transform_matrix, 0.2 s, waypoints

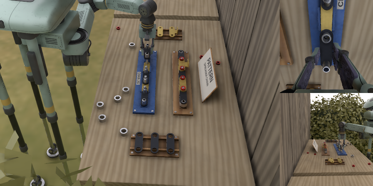R 520 237 75, 0 0 -100, -99 -15 0, 31. Base. Camera 792 -1194 1125, -16 71 -68, 98 21 -1
matrix: 0.154 -0.988 0.000 0.520 -0.988 -0.154 -0.001 0.237 0.001 0.000 -1.000 0.075; gripper: 0.031
base: 0.000 0.000 0.000

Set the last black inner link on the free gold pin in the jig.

matrix: 0.156 -0.988 0.002 0.520 -0.988 -0.156 0.000 0.237 0.000 -0.002 -1.000 0.071; gripper: 0.019
